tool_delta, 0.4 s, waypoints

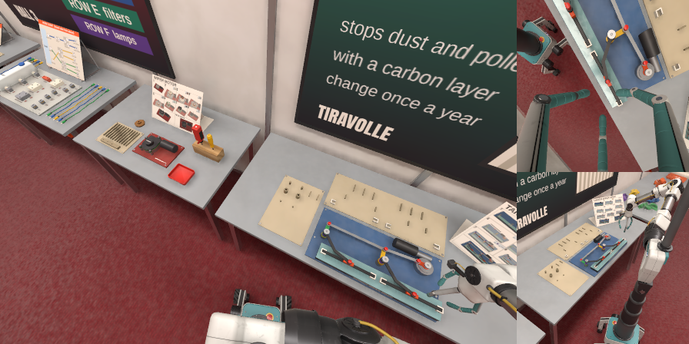R 647 939 95, 0 100 0, 100 0 7, 59, tips 0 -36 200, 31 18 199, -31 18 199. Base. Camera 1180, -1 83 55, 100 1 0

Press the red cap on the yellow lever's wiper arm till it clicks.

done
